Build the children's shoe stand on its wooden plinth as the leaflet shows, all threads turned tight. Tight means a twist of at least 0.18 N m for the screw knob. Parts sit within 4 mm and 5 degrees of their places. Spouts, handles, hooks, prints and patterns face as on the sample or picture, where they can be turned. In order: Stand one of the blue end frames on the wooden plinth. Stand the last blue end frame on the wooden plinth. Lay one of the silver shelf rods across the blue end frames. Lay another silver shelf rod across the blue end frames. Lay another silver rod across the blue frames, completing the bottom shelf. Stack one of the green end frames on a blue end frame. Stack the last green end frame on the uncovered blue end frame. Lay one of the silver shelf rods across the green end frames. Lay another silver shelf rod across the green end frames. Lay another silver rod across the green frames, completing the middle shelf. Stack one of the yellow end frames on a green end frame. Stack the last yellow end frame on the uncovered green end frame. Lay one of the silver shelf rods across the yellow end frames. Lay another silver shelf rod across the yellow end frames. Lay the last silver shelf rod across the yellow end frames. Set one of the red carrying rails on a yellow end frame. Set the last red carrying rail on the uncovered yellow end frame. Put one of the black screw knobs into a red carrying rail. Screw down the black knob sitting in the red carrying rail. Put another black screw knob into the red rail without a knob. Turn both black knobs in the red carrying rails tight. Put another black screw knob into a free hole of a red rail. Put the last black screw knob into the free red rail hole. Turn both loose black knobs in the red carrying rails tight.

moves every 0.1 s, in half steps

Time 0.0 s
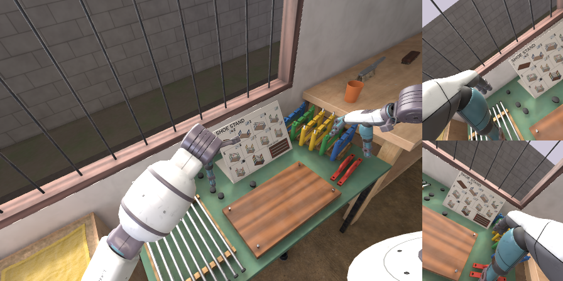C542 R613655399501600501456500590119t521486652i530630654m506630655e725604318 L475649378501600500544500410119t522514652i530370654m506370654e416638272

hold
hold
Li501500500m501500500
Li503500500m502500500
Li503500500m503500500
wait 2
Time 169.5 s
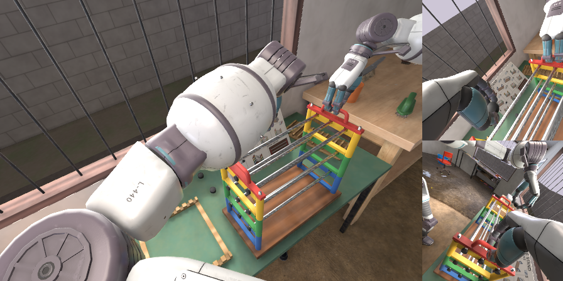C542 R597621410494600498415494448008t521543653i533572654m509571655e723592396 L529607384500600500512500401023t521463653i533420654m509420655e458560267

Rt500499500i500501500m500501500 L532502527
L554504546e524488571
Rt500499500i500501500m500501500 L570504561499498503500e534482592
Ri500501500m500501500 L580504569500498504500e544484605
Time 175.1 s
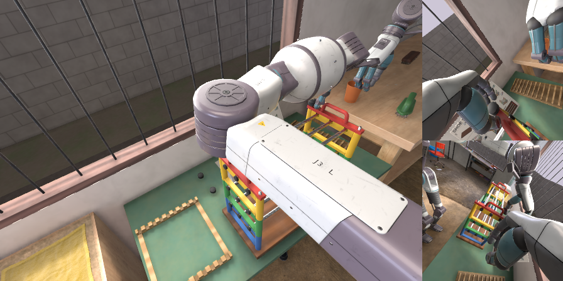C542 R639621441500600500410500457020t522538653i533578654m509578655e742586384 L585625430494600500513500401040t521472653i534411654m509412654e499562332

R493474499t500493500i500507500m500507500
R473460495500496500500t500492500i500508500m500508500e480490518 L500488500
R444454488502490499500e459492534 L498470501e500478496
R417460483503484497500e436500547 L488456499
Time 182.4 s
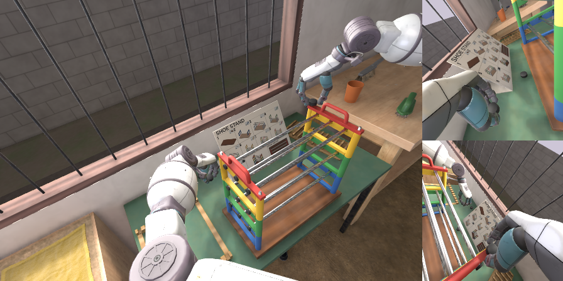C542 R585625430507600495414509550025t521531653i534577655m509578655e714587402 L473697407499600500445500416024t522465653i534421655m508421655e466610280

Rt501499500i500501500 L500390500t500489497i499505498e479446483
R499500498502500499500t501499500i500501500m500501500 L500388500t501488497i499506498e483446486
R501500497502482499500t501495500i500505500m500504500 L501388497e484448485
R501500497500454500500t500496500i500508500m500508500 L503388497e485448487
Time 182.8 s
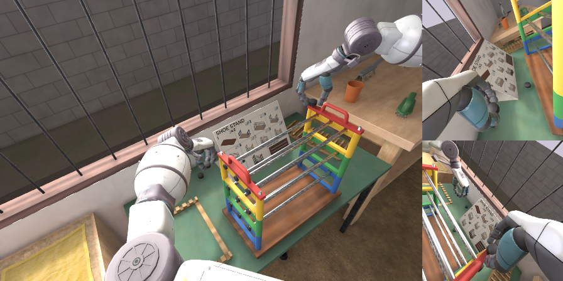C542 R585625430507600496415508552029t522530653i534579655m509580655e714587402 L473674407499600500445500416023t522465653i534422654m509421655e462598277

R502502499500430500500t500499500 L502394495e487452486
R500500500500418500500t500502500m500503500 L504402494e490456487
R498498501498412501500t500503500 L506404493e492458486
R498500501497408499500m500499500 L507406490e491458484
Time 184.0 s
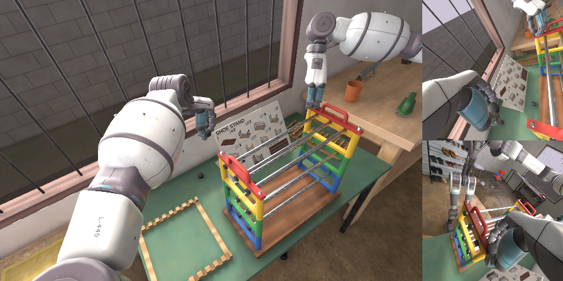C542 R585625430502600508462508408027t522533653i534581655m509581655e687591410 L481620395500600501474500403023t522465653i534422654m509421655e455572258

R502500499i500494500m500494500 L526476462499472498500
Ri499494500m500500499 L527482457499470498500
Ri499494500 L528480452500466500500
Rt500504499i499498499m500497499 L532486446500466500500
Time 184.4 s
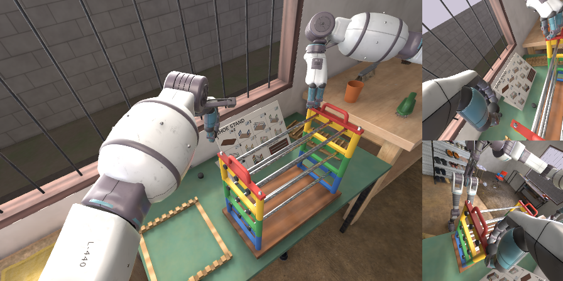C542 R585625430503600508464509407026t522531654i534576655m509579654e686591410 L487616386500600501497501400023t522465653i534422654m509421655e454569249

Rt500508498i499497498m499494499 L536494444500470500500e500486461
Rt501513498i499495498m499493499 L529508458500480500500
Rt501511498 L516522477
Ri499494498 L507526490497498499500
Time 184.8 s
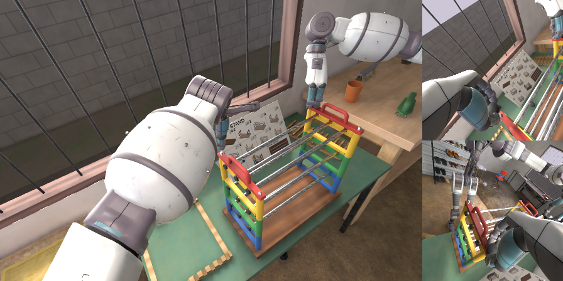C542 R585625430503600508464509407023t522533653i534576655m509577655e686591410 L493617377500600501512501401023t522465653i534422654m509421655e454568242

Rt501511497m500495498 L499512498
hold
Rt500512497i499493498m500494497 L500500500t500489498m500507498
hold
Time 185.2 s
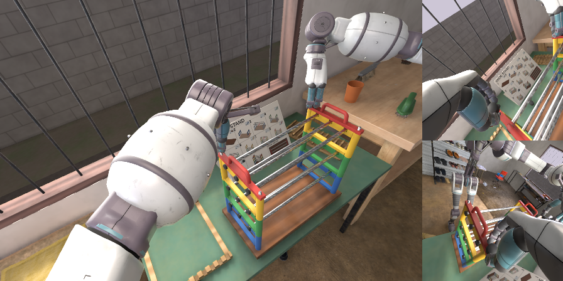C542 R585625430503600508464509407023t522533653i534576655m509577654e686591410 L493618376500600500512500401024t522465653i534422654m509421655e454568242

Rm500494498 L500506500499500503500
Ri499494498 L500514500498500505500
L502520499498500505500
L502520499498500505500
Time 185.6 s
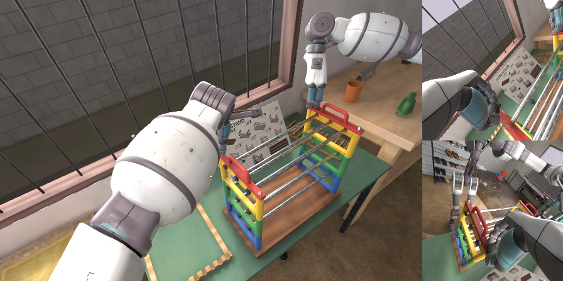C542 R585625430503600508464509407023t522533653i534576655m509577654e686591410 L493620376497600500512500401024t521466653i534422654m509422655e454569243

L502518499498500505500
L500514500
L500514500
L500514500
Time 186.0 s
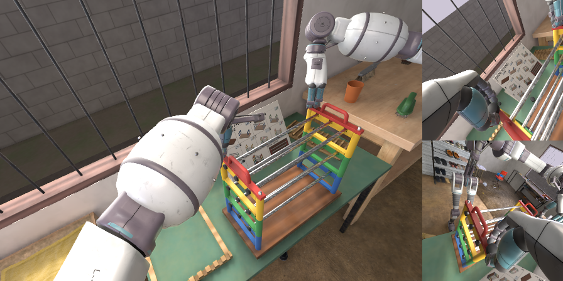C542 R585625430503600508464509407023t522533653i534576655m509577655e686591410 L493624376495600499512499401024t521466653i534422654m509422655e454570244

hold
hold
L497508499
hold
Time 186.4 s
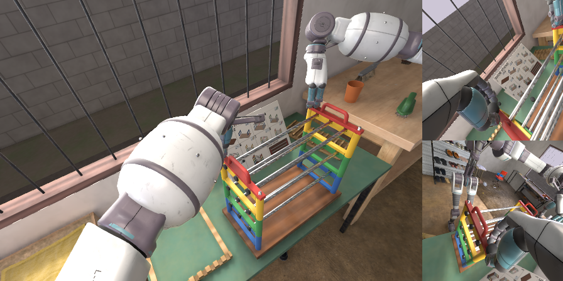C542 R585625430503600508464509407023t522533653i534576654m509577655e686591410 L493624376495600499512500401023t521466653i534422654m509422654e454570244

hold
L498504501
L498498501
L494496501500500496500
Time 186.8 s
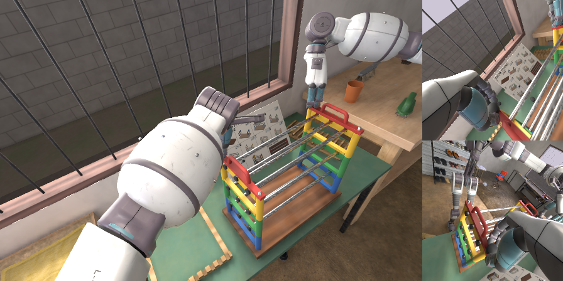C542 R585625430503600508464509407023t522533653i534576654m509577654e686591410 L493624376495600499512499401023t521466653i534422654m509422655e454570244

L491498500500500491500
L493502499
L496506500
L498506501t501487497i499505499m500506497
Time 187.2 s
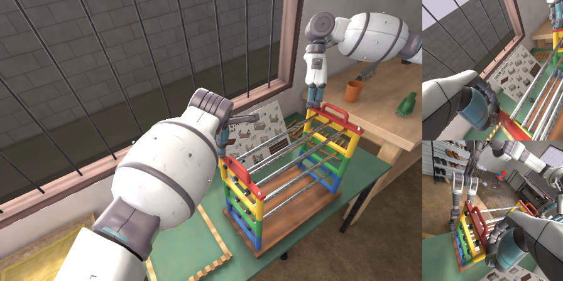C542 R585625430503600509464509407023t522533653i534576654m509577655e686591410 L492624376499600499512499401024t521466653i534422654m509422655e454571243

L500506500
L500504500
hold
Rt500511498m499493497
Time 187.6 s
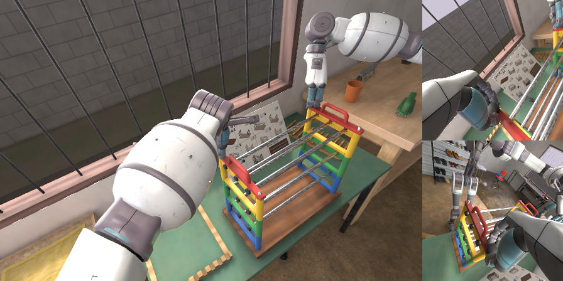C542 R585625430503600509464509407023t522533653i534576654m509577655e686591410 L492625376499600499512499401024t522466653i534422654m509422654e454571242

hold
R500500500500502500500 L500502500500502500500
R498500501500524500500 L500502500500524500500e500496496
R498500501500552500500 L500500500499554498500
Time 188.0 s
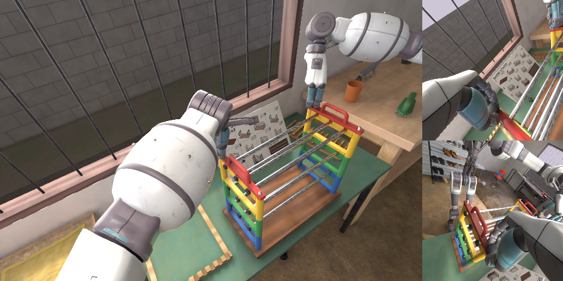C542 R585625430504600508458509410023t521533653i534576654m509576654e687591409 L492625376499600499506499400024t522466653i534422654m509422654e454571242

R499500503501570502500 L498498501500572500500
R501500502499574503500 L501500502500576500500
R500502500499572503500e562496482 L501500502500576500500
R498502501499576503500 L501500502499578498500e502532539
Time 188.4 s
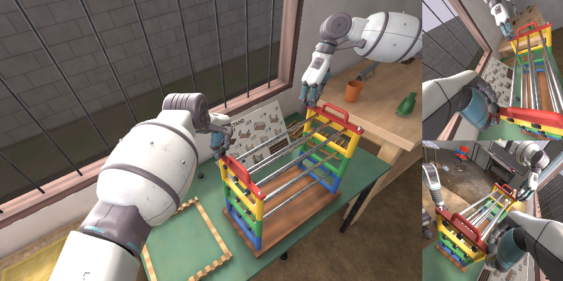C542 R585625430507600505419509441023t521533653i534576654m509576654e699592407 L492625376497600499455498411024t522466653i534422654m509422654e454573244

R499500503501582502500 L500498500499584498500
R499502503501586502500 L500502500499590498500
R500502500501588502500 L503500501500592500500
R501502502501588502500i499495499 L503500503498594501500t500488497
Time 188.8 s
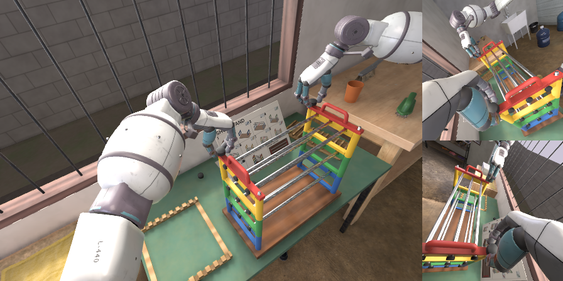C542 R585625430510600500400510498023t521533653i534575654m509576654e710589403 L492626376497600501412498453024t522466653i534422654m509422654e455579256

R501500502501588502500t501505499i500498500m500497499e531484490 L503500501498592501500t500494499i499502499m500503499e518504593
R501502502501586502500t501500500i500500499m500499500 L503500501497590499500t500501500i500499500m500499500
R500502500502566504500t500499500i500501500m500501500 L500498500498568501500
R499502498501536502500 L503500501496538502500t500501500
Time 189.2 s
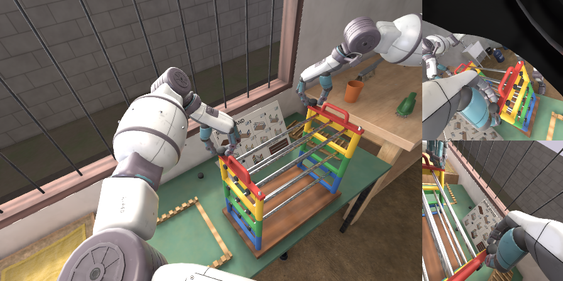C542 R585625430507600495415509552025t521531653i534576654m509577654e714587402 L493626376499600503401498511026t522467654i534420654m509421655e459581273

Rt500499500i500501500m500501500 Lt500501500i500499500m500499500
R499500498502498499500i500502500m500502500 L500500500498498501500t500502500i500498500m500498500
R499500498502476499500t500495500i500506500m500506500 L499498498500476500500t500504500i500495500m500495500e492494477
R499500498500448500500t501497500i500507500m500508500 L500498500501450502500i500496500
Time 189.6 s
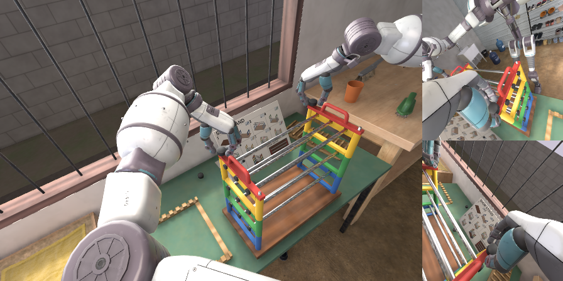C542 R585625430508600496415509551030t521529653i534579655m509580654e713587402 L493626376498600501401498510031t522469654i534418655m509418655e459580273

R501498497500426500500t501499500m500505500 L500498500499428503500t500501500i500497500m500496500
R501498497498416501500t501502500i500503500e485504505 L500500500499416503500t499499500m500498500e482490422
R499500498498412501500t500503500 L500500500499410503500
R498500501498410501500 L500498500501408502500
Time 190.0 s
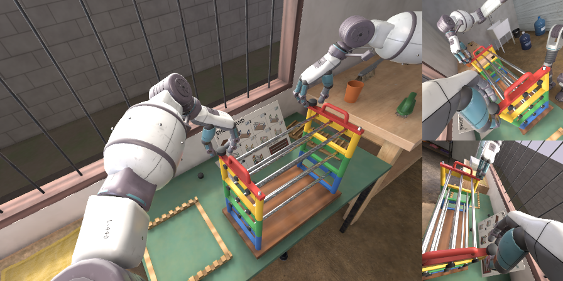C542 R585625430508600501400508497035t521529653i534585654m509586654e711589403 L492625376495600498411494455035t522470654i534415655m509414655e456578259

R500502500499410498500 L500500500501410502500e490482425
R499502498499412498500 L500500500501414502500
R499498498499416498500 L500498500500418500500
R499500498499418498500e432500520 L500500500500418500500t500499500
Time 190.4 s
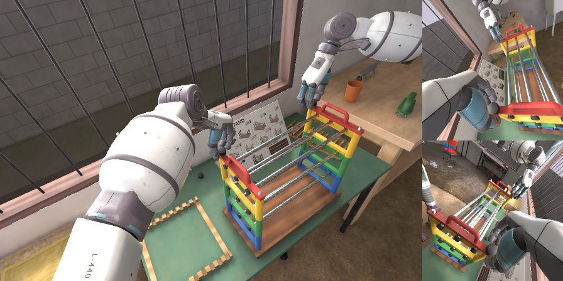C542 R585625430506600506421509439034t521530653i534585654m509586654e699592406 L492625376496600494454493412035t521470654i534415655m509414655e454575248

R500500500499418498500 L498500501500418500500
R500498500499424498500t500503500i500498500m500498500 L499498503500424500500t500496500i500502500m500502500e500480491
R499500498498450496500t500506500i500495500m500495500 L500500500500450500500t500493500i500505500m500505500
R500500500500476496500 L500498500501476502500m500505500
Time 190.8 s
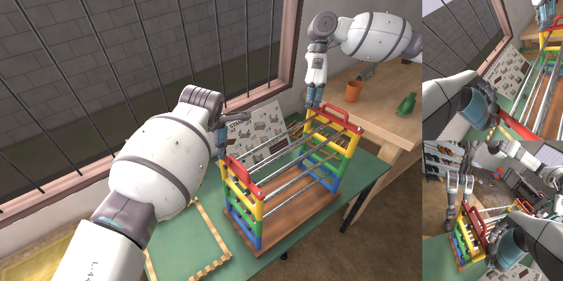C542 R584625430502600508460508409030t522533654i534583655m509583654e687591409 L492625376501600492501492400030t522467654i534417655m509417655e454571246

Rt500505500i500495500m500495500 Lt500500499i500505500m500505500
R502502499499500498500t500499500i500495500m500495500 L502502499500500500500i499500500m500505500
R500502500500506500500t500502499i500499500m501500500 L503502501500504500500t500497500i499501500m500501500
R500502500500514500500t501508498i499499499m500499499 L500502500500514500500t501491499i499502499m500501499
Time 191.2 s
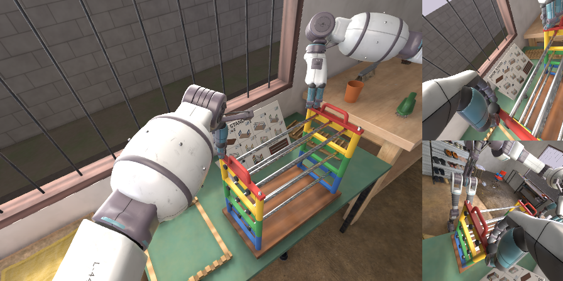C542 R585625430503600508462509408026t521533654i534578655m509579655e686591410 L492625376501600492504492400027t521467653i533419655m509421655e454571246

R500502500500538500500t501513497i499498499m500498498 L500502500500538500500t501487497i500505498m499503498
R498502501500562500500t501514497i499496499m500495498 L500502500500562500500t501487497i500506499m499504498
R498502501500576500500m500495498e566496485 L503502501500576500500t501487497i499507499m500505498
R501502502501582502500i499495498 L503502501500582500500
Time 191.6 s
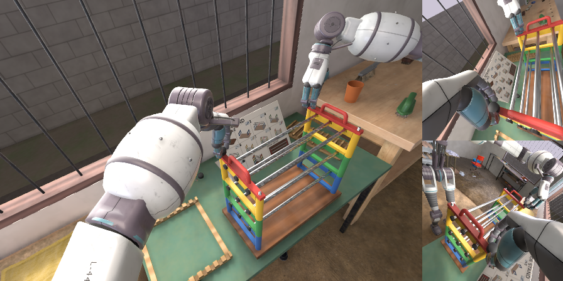C542 R584625430507600506430509429023t521536653i534580655m509580654e695591408 L492625376497600493466492406023t521464653i534419655m509421654e454573247

R501502502501586502500t502511497 L502502499498586501500e503510540
R499502503501590502500 L502502499498590501500
R499500503501592502500 L502502499497592499500
R499500503502592504500e555484481 L502502499497592499500e511512572
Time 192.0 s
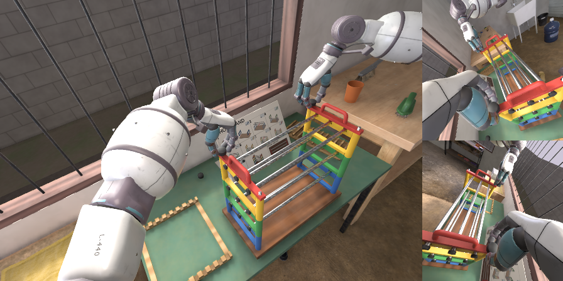C542 R585625430510599501402510484023t522536653i533580654m509580654e708589404 L492625376492600496417491445024t521464653i533420655m509421654e455577257

R499500503502590504500t501510498i500495499 L502502499498590501500t502489498i500505499m500504499
R501500502501588502500t500504499i500498500m500498500 L502500499498588501500t501496499i500502499m500502499
R501500502501584502500t499500500i500501500m500501500 L501502497496582502500t501500500i500499500m500499500e518500573
R499500503501560502500t500499500 L501502497496560502500t501500500
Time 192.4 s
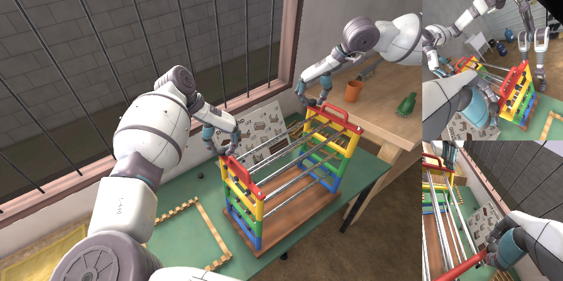C542 R585625430508600496411509546025t521535653i534580654m509580654e714587402 L493626376492600502400492504025t520466654i534420655m509421654e458578271

R500500500501530502500i500501500m500501500 L500500500496530502500t501500500i500498500
Rt501500500i500502500m500501500 L499500498498508501500m500498500
R499500498500494500500t500499500i500503500m500503500 L499500498498494501500t500502499i500497500m500497500
R499500498500468500500t500498500 L499500498498470501500t500504499i500496500m500494500
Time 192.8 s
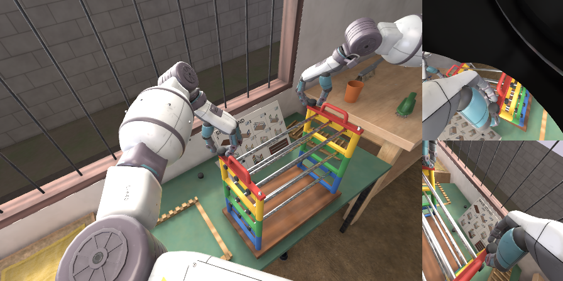C542 R585625430507600495417508556028t521533653i534582654m509582654e714587402 L493626376491600502402491516029t521467654i534417655m509418654e459578274

R499500498500442500500i500501500e502498499 L501500502500442500500m500496500e488496455
R499500498500426500500 L501500502500424500500t500502500m500498500
R499498498500418500500i500501500m500501500 L498498501502416499500
R499502498500412500500t500499500 L497500499502414499500e486490425
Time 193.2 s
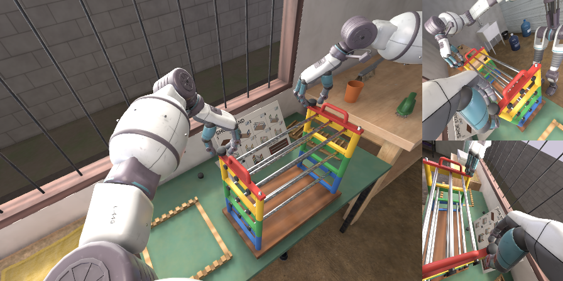C542 R585625430509600500401509511031t521532653i534583654m509584654e712587402 L493626376491600497406491468036t521470653i534414655m509414654e457577264

R497500499498408501500 L498500501502410499500t501499500i500501500
R499498498497408499500i500501501 L499498503503408501500
R499502498497410499500 L498500501503410501500
R500500500499414498500e431504523 L498496501504414500500e495480450
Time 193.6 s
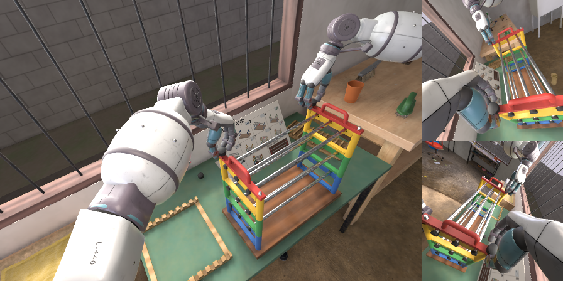C542 R585625430506600505415508448033t521531653i534585655m509585654e702591406 L492625376494599492444490418034t521469653i534415655m509414654e455574251

R500498500499416498500m500501501 L498498501504416498500
R501498497499418498500 L498498501504416498500
R499500498499430498500t500504500i500495500m500498500e438496513 L499496503503430501500t500498500i500503500m500503500
R500500500501458497500t500501500i500493500m500494500 L501498502503458501500t500496500i500505500m500504500
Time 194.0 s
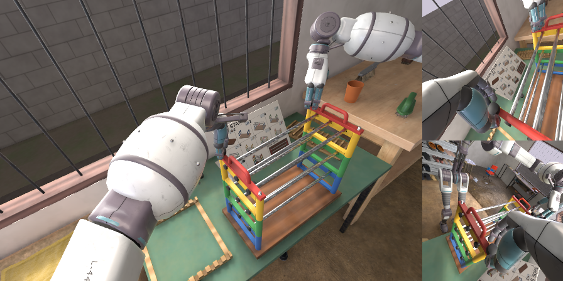C542 R585625430502600508456508411032t521531653i534584655m509585655e689591409 L492625376500600491497491400033t521469653i534416655m509415654e454571246

R500498500501482497500i500493500 L502500499503482501500i500505500m500504500
Ri500493500m500495500 Lt500501500i500505500m500505500
R500500500499502498500i500493500m500494500 L500500500501502502500i500501500m500505500
R500502500499506498500i500498500m500494500 L500500500500506500500m500505500
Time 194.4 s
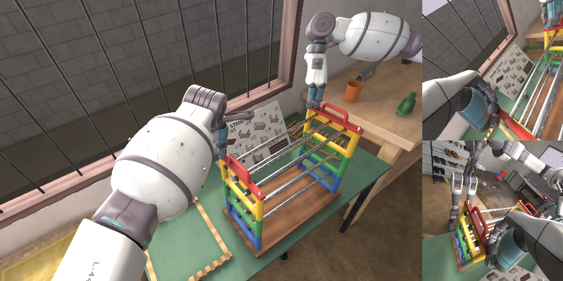C542 R585625430502600508463509408026t521531654i534576656m509578655e687590410 L492625376500600492504492400028t521468653i534420655m509421654e454571246

R498502501500520500500t500504499i499497499m500499499 L500502500500520500500t501497500i499503500m500500499
R499502503500546500500t501509498i499496498m499499498 L502502499500546500500t501492499i499505499m500501499e500502500
R501502502500568500500t501513498i499493498m499497498 L502502499498568501500t501488498i499507498m499503498
R501500502500578500500t501514497i499492498m499495498 L503500501500578500500t500491498
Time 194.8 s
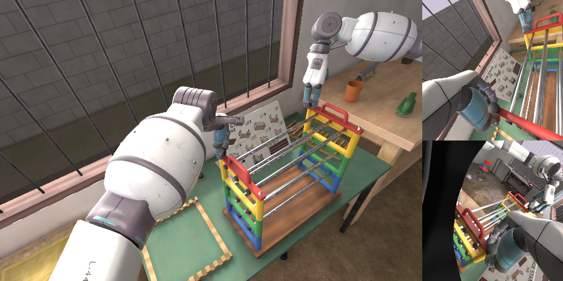C542 R585625430506600507438509422023t521532653i534575655m509578654e693591408 L492625376497600492475492403025t522466653i534421655m509421654e454572246

R499500503501582502500e570492481 L503500501499582498500t501491498i499507498m500505498
R499502503501586502500m500495498 L502500499500586500500
R499500503501592502500 L502500499500590500500m500504499e506512557
R501500502501592502500 L502502499498592501500
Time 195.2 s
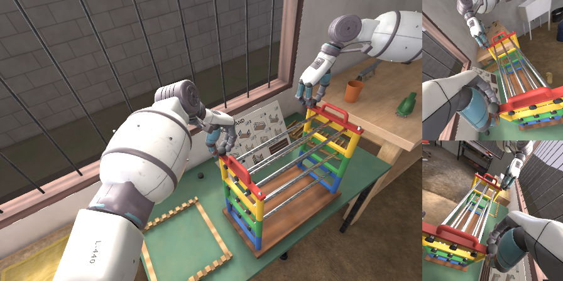C542 R584625430509600502404510473022t521533653i534575655m509577654e706589404 L492625376493600496424492435024t521466653i533421655m509422654e455575254

R501500502501590502500 L502500499498590501500
R501500502501586502500t501509498i499494498m500496499e538482487 L501500497498586501500t501493498i500505499m500503499e514506573
R500500500501584502500t500503500i500498500m500499500 L499500498498584501500t500497500i500501500m500501500
R502500499503580501500t500499500i500501500m500501500 L499500498498578501500t501500500i500499500m500499500
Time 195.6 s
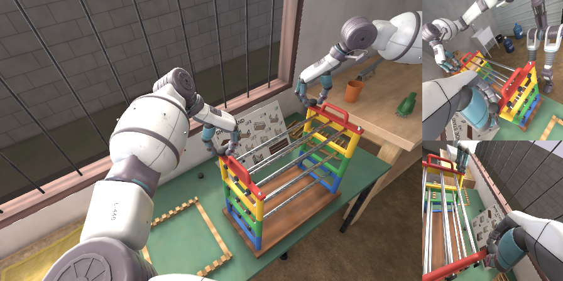C542 R584625430508600496407509534023t521532653i535575655m509577654e714586402 L493626376492600501401492493025t521467653i534421655m509422654e457577268

R502500499503554501500 L499500498496554502500t500501500e514498549
R500500500503526501500t501500500i500501500m500501500 L500502500497526503500i500499500m500499500
Rt501499500i500501500m500501500 L500500500499508503500t500501500i500499500m500498500
Rt501497500i500504500m500503500 Lt500503500i500497500m500496500
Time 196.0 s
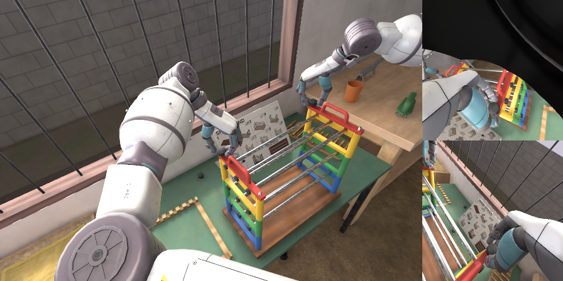C542 R584625430506600495418508557026t520530653i535576655m509579654e714585402 L493626376492600502402491518028t521468653i534420655m509420654e459577275

R500500500500502500500t501495500i499508500m500506500
R500502500t501497500i499509499 Li500497500m500497500
R500502500500500500500t500501500 Lt500499500i500497500m500498500
R500500500500494500500 L500500500500494500500m500498500
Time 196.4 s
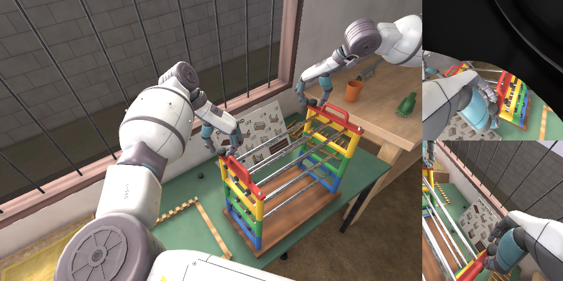C542 R584625430506600495419508558037t521527653i534585655m509585654e714586402 L493626376491600502402491518034t521470653i534416655m509416654e459577275

R502498499500466500500t500503500 L500500500500466500500
R501500497500434500500i500499500 L500500500500434500500e487496447
R501500497500418500500t500502500i500499500 L500500500500418500500
R499498498500414500500 L498498501502414499500
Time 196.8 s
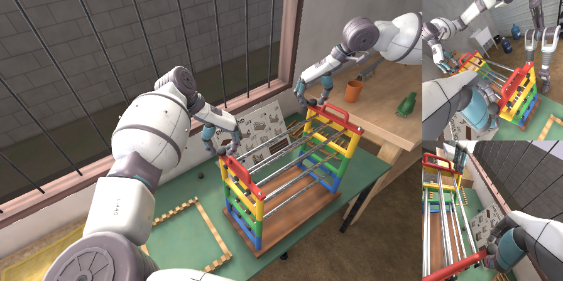C542 R585625430508600499403508523034t522530653i534585654m509585654e714586402 L493625376490600498403490480034t521469653i534415655m509415654e457576266

R499502498499412498500 L498504501502412499500e485492430
R497500499497408499500 L499502503502408499500
R500500500498406501500e441508520 L499498503502408499500
R500500500498410501500 L498498501504412498500
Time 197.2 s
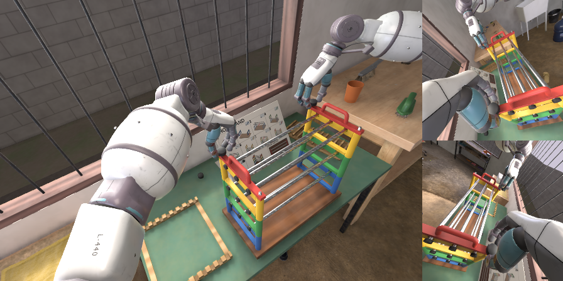C542 R585625430507600504409508459034t522531653i534585654m509585654e705589405 L492626376494599492434490425034t521469653i534415655m509415654e455574253

R501498497499414498500 L498498501504416500500
R501500497499416498500 L500502500503416501500e497480470
R500502500499418498500t500501500e428498520 L498502501502416499500i500502500
R498500501499436498500t500504500i500497500m500496500 L499498503503436501500t500496500i500505500m500503501
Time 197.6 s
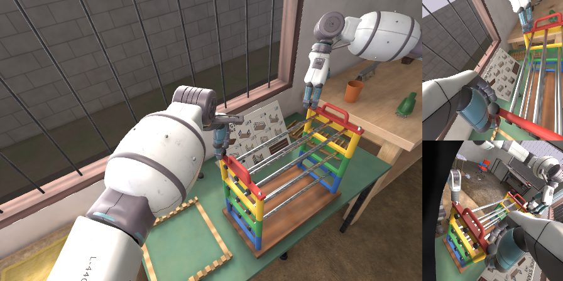C542 R585625430503600508448508415034t522531653i534585654m509585654e692590409 L492625376499600491489491401034t521469653i534415655m509415654e454570246

R498498501501462497500t500506500i500496500m500495500 L500498500503464501500t500495500i500506500m500504501
Ri500496500m500495500 L502500499t500499500i500506500m500505500
Rt500499500i500496500m500499500 Lt500501500m500506500
R500502500499504498500i500496500 L500500500500502500500i500501500m500506500
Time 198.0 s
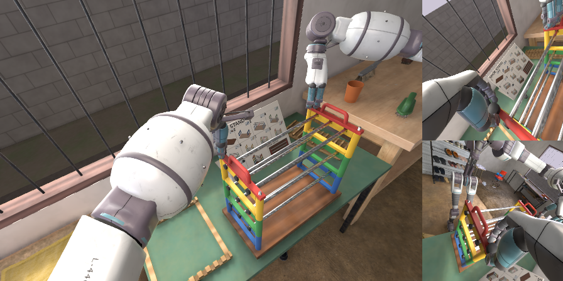C542 R585625430502600509463509407026t522534654i534580654m509581655e687590410 L492625377500600492504492400027t521468653i534421655m509421655e454569246

R500502500499506498500i500496500m500501500 L500502500500506500500i500500499m500505500
R500502500500524500500t500502499i500501500m500499500 L500502500500524500500t501495499i499504499m500501499
R500502500500550500500t500507498i500499499m500498499 L502502499500550500500t501491498i499506498m500502498
R500502500500572500500t500510498i499498499m500496499e561498485 L504502498500570500500t501487497i499508498m500503497
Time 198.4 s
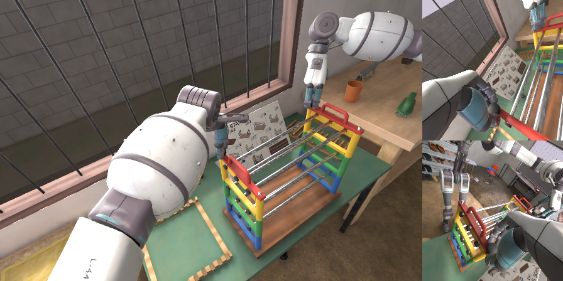C542 R585625430505600508447509416025t521534653i534579654m509581654e691590409 L492625377499600492486492401025t521467653i534422655m509423654e454571246

R500500500500580500500t501511498i499496499m500495498 L504500498500580500500t501487497m500504498
R501498502501584502500t502512498i499495499m500494498 L502500499500584500500
R499500503501588502500e571490478 L500502500500588500500e504514547
R499500503501592502500 L502500499497590499500t501489498
